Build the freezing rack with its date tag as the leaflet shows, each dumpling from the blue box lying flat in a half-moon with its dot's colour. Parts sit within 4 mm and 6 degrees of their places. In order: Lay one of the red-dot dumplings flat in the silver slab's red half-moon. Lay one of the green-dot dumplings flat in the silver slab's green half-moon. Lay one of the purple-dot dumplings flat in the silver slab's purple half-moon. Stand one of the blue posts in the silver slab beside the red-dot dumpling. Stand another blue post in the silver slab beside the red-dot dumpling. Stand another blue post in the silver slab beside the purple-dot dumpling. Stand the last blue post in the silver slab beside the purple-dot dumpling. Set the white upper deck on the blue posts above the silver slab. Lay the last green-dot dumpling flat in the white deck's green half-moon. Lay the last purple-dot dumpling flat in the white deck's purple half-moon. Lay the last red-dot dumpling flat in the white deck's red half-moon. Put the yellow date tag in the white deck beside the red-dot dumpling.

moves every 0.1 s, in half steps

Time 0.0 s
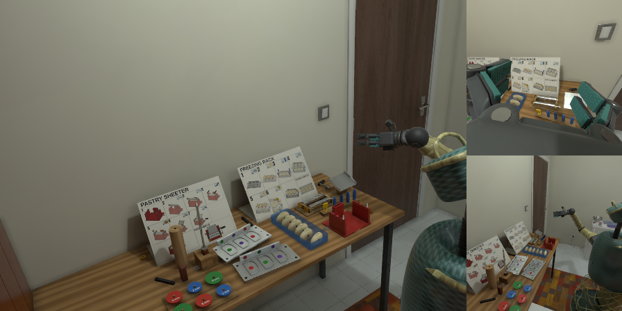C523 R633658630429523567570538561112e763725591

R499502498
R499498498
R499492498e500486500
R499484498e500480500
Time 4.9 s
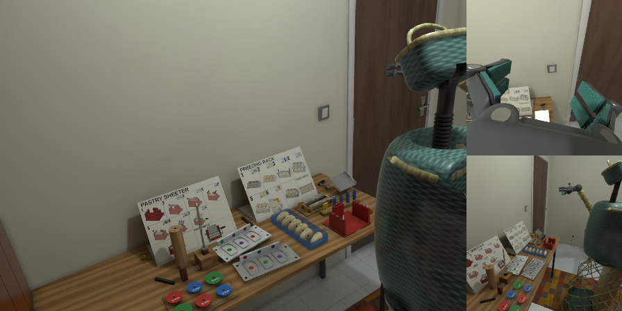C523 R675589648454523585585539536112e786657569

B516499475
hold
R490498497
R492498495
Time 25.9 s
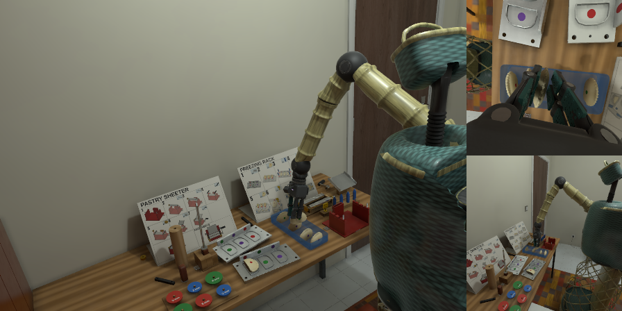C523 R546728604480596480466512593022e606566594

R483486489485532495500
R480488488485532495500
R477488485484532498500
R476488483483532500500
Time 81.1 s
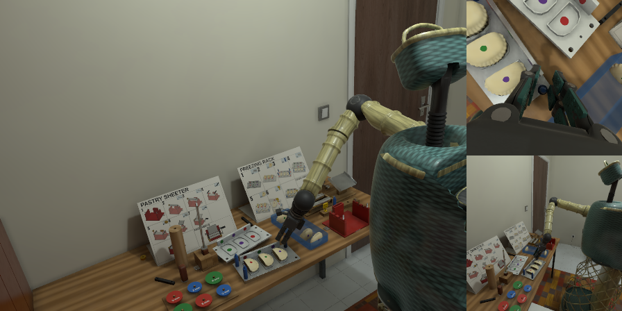C523 R528743582459589521545500589026e626618628

R500474500
R503448503
R517434517500504500500
R535436536500508500500
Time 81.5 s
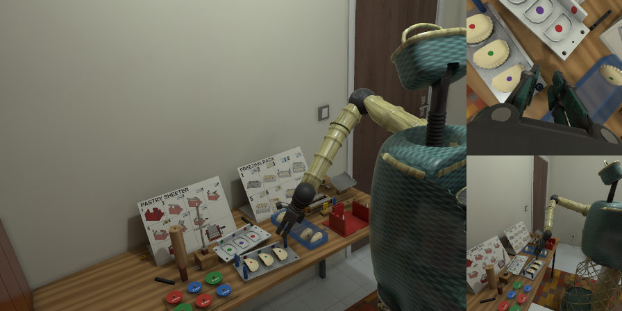C523 R530733584459589521546500589026e630610628

R554446556500512500500
R567460569500516500500
R572470571500520500500
R573474573500522500500
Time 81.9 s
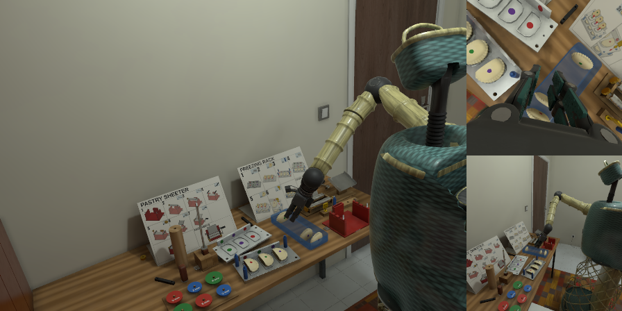C523 R543723598461588526556500583026e649601631

R573482573499522498500
R574486575499524498500
R574492575500526500500
R576496576502526499500
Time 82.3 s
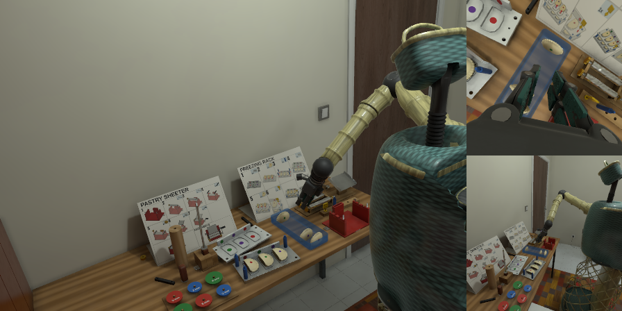C523 R558719612466589531568501573026e669598632

R575504574502524499500
R575510572502524499500
R577514571500524500500
R578518571499522498500
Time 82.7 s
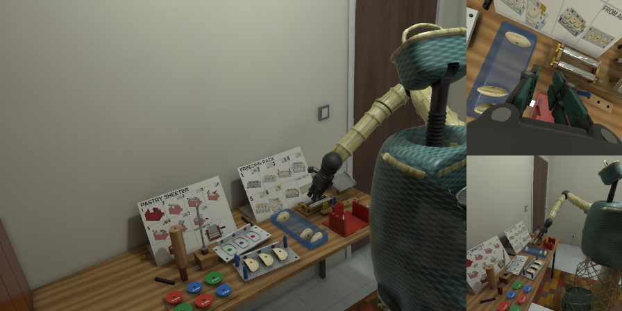C523 R576720631473588538582501557026e687599632

R578524569501518497500
R576528569502516499500
R574532566502512499500
R572534560500510500500
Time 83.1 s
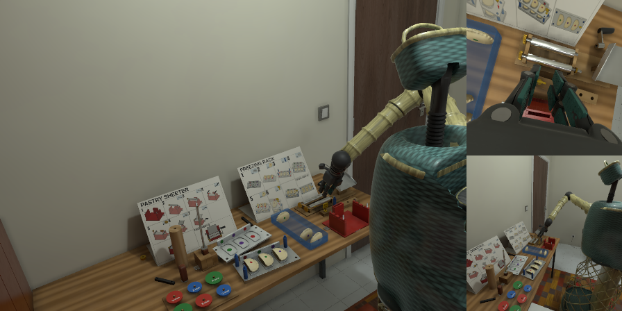C523 R593726646478589541588500547026e702603631

R557528549500508500500
R540520532
R519510516502502499500
hold
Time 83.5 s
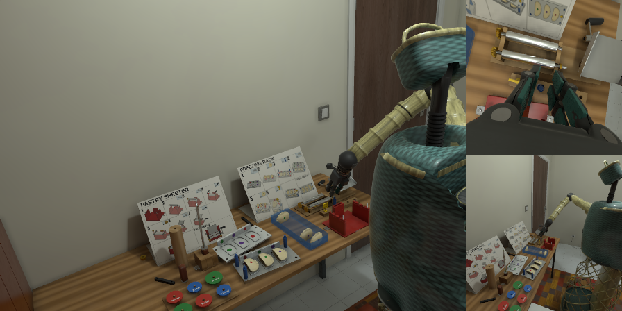C523 R603730654479588542590500544026e709607630

hold
R499502498
R499506498
R499522498
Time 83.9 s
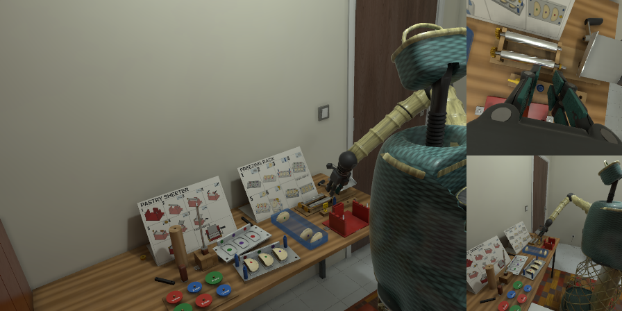C523 R603731654479588542590500544026e709607630

R500538500
R500544500
R499538498
R501530497
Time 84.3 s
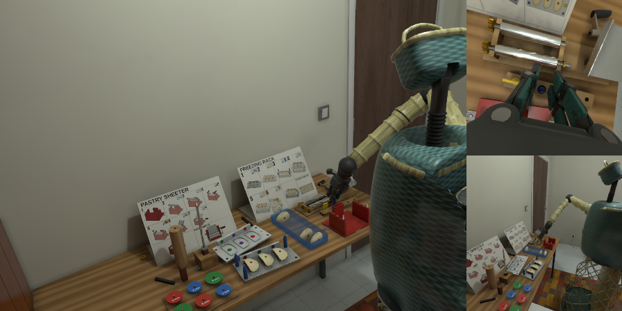C523 R603739654480588542590500544026e707612632

R499522498
R499514498
hold
hold
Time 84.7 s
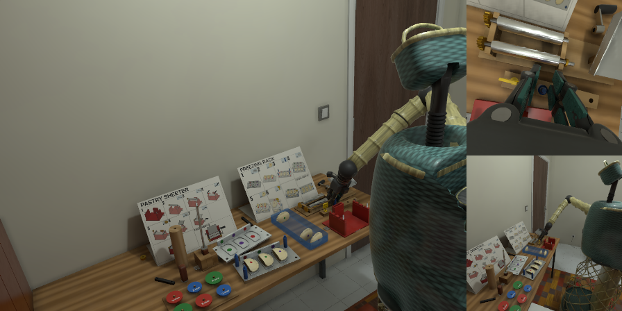C523 R603742654480588542590500544026e706614632

R500500500500500500474
hold
hold
hold
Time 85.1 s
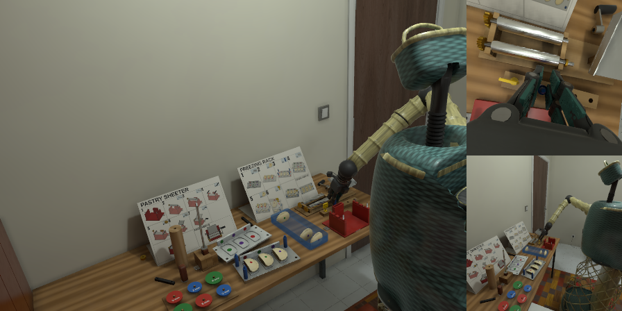C523 R603742654479588542590500544016e706614632

R499500498
R499492498
R499480498
R500472500
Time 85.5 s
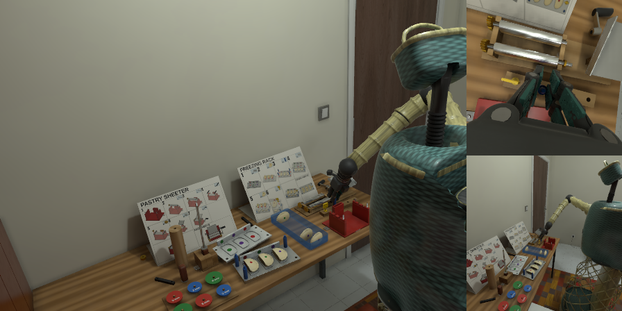C523 R603739654479588542590500544015e707612632

R500468500
R498466501
R497470499
R499482498
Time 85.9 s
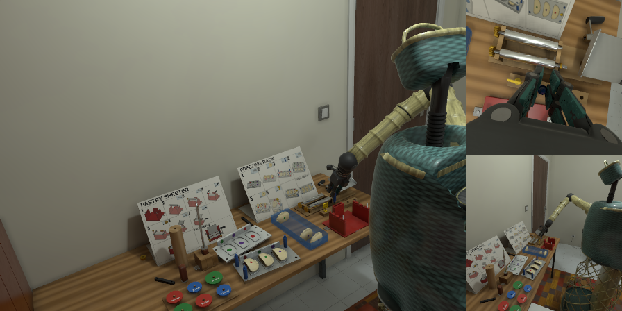C523 R603732654479588542590500544015e709608630

hold
hold
hold
hold
R491474493500498500500
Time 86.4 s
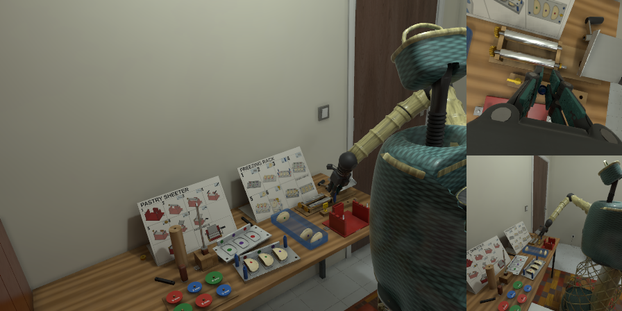C523 R603731654479588542590500544015e709607630

R482448486500494500500
R468430472499492498500
R454426458499490498500
R441436446499486498500
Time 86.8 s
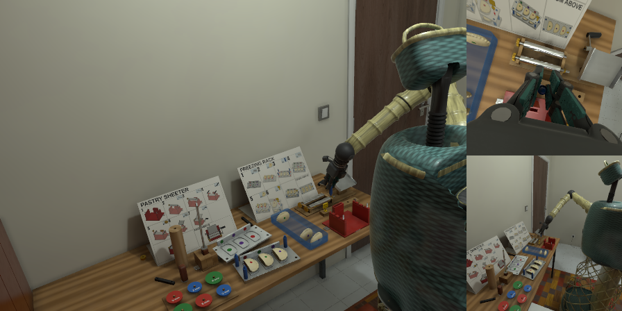C523 R597717649477588541587500549015e707597627

R434452433500484500500
R429466427500482500500
R429478422500482500500
R429490420500482500500
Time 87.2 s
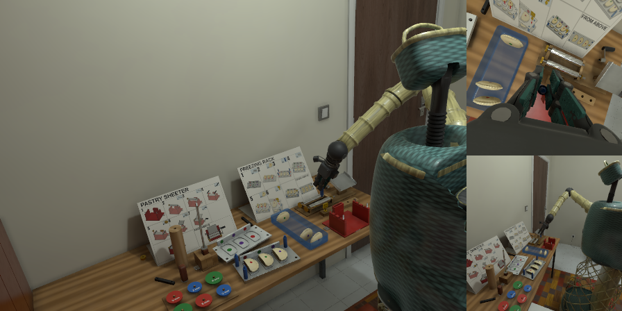C523 R580708630472588537579499561015e695590627

R428498418498482501500
R430506418498480501500
R432510417499480503500
R436516417501482502500
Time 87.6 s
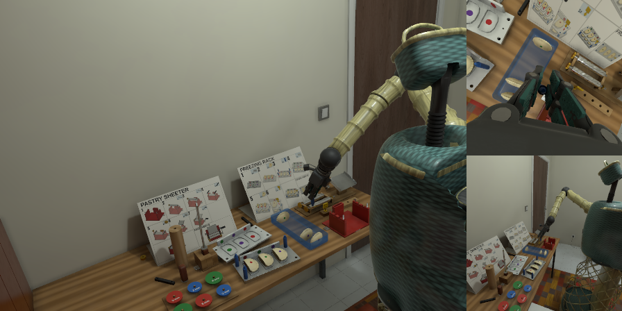C523 R565709612467588533570500572015e677589629

R438524417500482500500
R437528415500480500500
R441534413498480501500
R446538414498480501500
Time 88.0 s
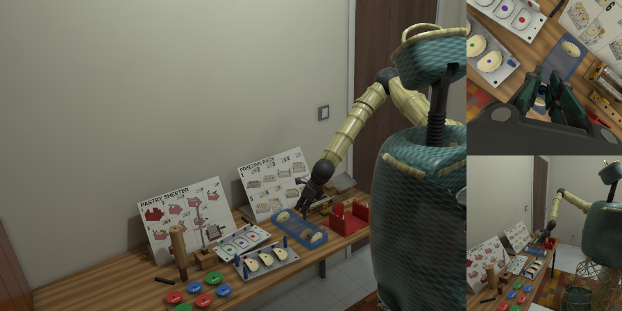C523 R553715596463589528560499580015e657593629

R449542417498480501500
R453548417501480502500
R457552416501480502500
R462556418500482500500
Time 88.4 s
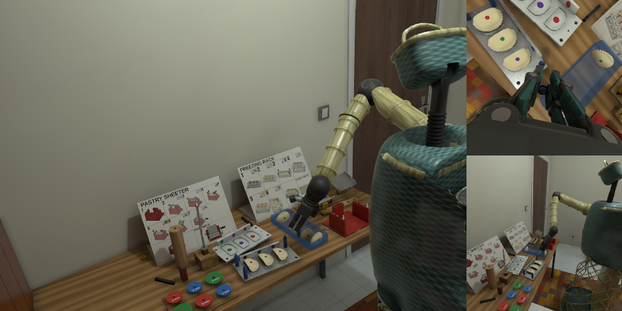C523 R542726575459589522546499589015e637602628

R466556423498482501500
R474548437498484501500
R483534455500490500500
R491518478501494502500
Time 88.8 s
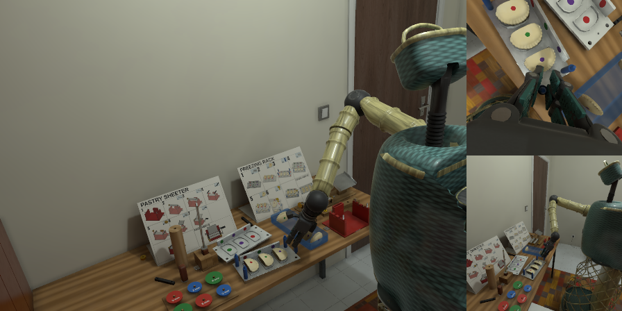C523 R537735563457589518538499593015e624612626

hold
hold
hold
R500514500
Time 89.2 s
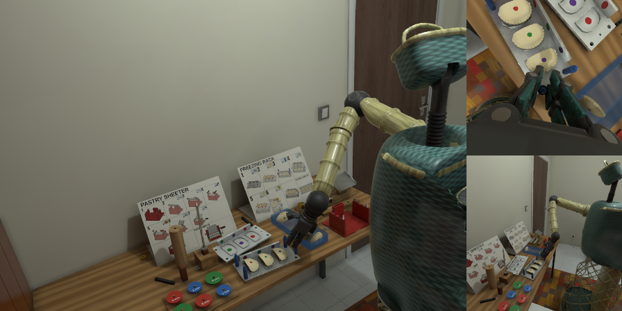C523 R537735562456588517536500593015e623613626

R500526500499500498500
R500524500
R500518500
R502514499
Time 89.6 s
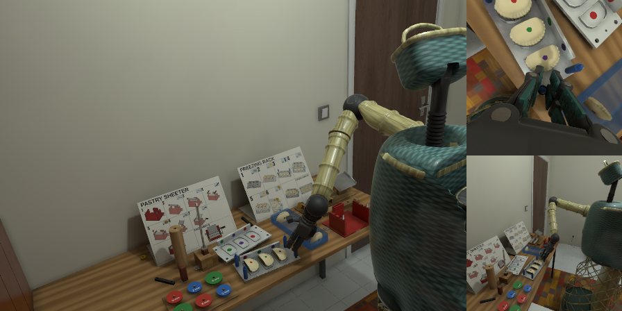C523 R537740562457589517536500593015e622617626

R502514499
R500516500
R500516500
R500510500
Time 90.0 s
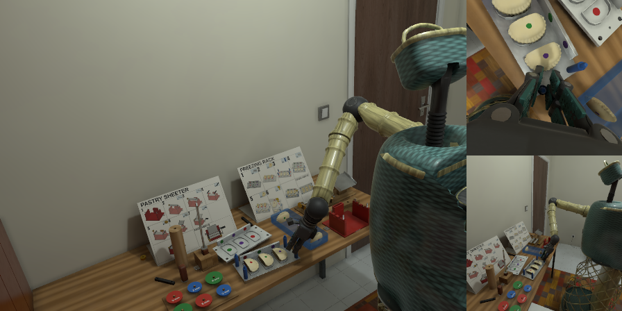C523 R537742562457589517536500593015e622619627

hold
hold
R500508500500500500510
hold
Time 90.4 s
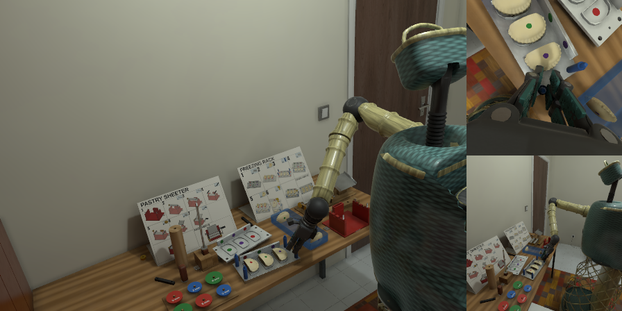C523 R537743562457589517536500593020e622620627

hold
R497502499
hold
hold
hold
